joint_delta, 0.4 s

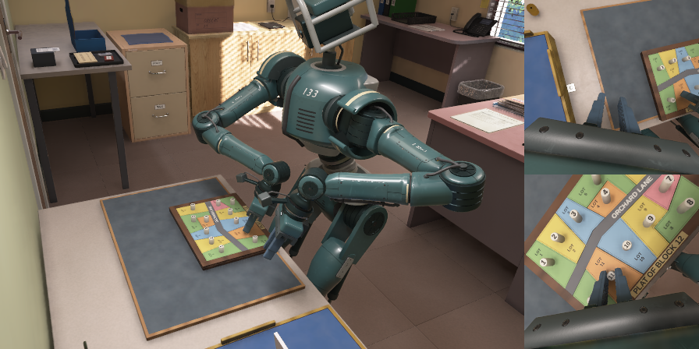R joints 69 -6 -104 102 -124 102 150, 299 61 49, 28 -22 -93, -63 -78 -1, 13. L joints 98 93 -110 136 -108 58 20, 360 306 157, 38 -20 -90, -46 -89 0, 24. Torso joints 370. Base. Camera 787 1065 838, -41 -78 -48, -89 45 4

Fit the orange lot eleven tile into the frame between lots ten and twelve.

R499496497497499503502493 B500500500
